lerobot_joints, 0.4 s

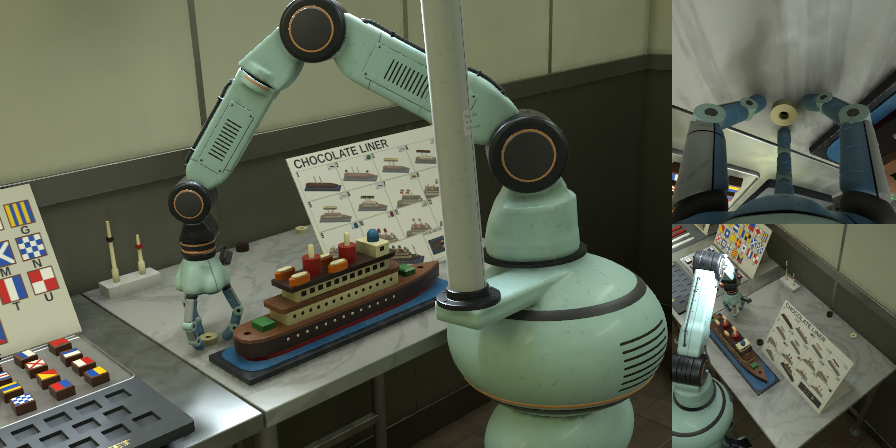R joints -43 48 94 -6 34 -133, 382 375 835, 0 1 -100, -100 -1 0, 46, tips 0 -31 146, 27 15 146, -27 16 146. Torso joints 304. Base. Camera -777 988 1430, 75 -59 -30, -63 -77 -6
{"j1.pos": -42.8, "j2.pos": 47.9, "j3.pos": 93.8, "j4.pos": -6.3, "j5.pos": 33.8, "j6.pos": -132.6, "grip.pos": 33, "thumb_x.pos": 0.0, "thumb_y.pos": -31.3, "thumb_z.pos": 146.0, "index_x.pos": 27.2, "index_y.pos": 15.3, "index_z.pos": 146.2, "middle_x.pos": -27.0, "middle_y.pos": 15.8, "middle_z.pos": 146.1, "t1.pos": 303.6, "forward.pos": 0.0, "left.pos": 0.0, "turn_left.pos": 0.0}

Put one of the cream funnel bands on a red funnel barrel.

{"j1.pos": -42.8, "j2.pos": 48.3, "j3.pos": 93.6, "j4.pos": -6.4, "j5.pos": 33.6, "j6.pos": -132.5, "grip.pos": 28, "thumb_x.pos": 0.0, "thumb_y.pos": -27.3, "thumb_z.pos": 145.0, "index_x.pos": 21.0, "index_y.pos": 12.3, "index_z.pos": 144.9, "middle_x.pos": -21.0, "middle_y.pos": 11.8, "middle_z.pos": 145.1, "t1.pos": 303.5, "forward.pos": 0.0, "left.pos": -0.3, "turn_left.pos": 0.0}
